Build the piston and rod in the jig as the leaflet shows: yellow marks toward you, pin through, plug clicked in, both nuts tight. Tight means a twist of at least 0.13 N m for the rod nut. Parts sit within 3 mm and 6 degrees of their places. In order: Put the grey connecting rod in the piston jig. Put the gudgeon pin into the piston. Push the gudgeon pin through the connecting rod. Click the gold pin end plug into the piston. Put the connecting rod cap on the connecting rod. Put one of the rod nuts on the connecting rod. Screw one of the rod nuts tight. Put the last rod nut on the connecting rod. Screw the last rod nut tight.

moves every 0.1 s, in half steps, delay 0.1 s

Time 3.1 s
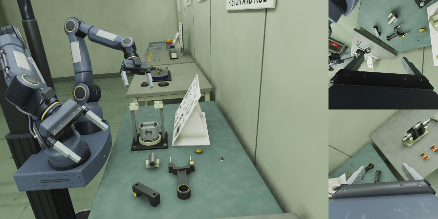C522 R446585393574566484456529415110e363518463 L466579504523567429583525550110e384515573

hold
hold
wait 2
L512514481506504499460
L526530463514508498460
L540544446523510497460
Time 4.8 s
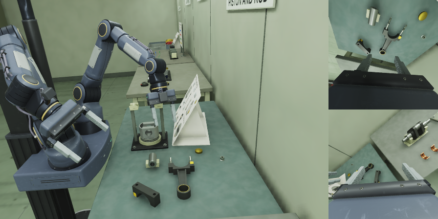C522 R446585393574566484456529415110e363518464 L494611466510593466596500529066e435521538

L543564441524518501500
L538572448524518501500
L533580456524518503500
L524590471524518505500
L512590487520518504500
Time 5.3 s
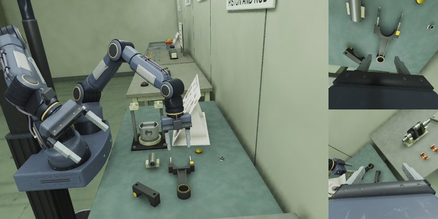C522 R446585393574566484456529415110e363518464 L505631452503599488599498511066e450540511

L502586498518516504500
L500572504514512504500
L498540504508506501500
hold
hold
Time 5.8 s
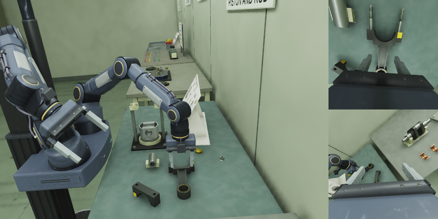C522 R446585393574566484456529415110e363518464 L506649451499600501600501500066e455556500

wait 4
L498496502
hold
hold
hold
L496522502
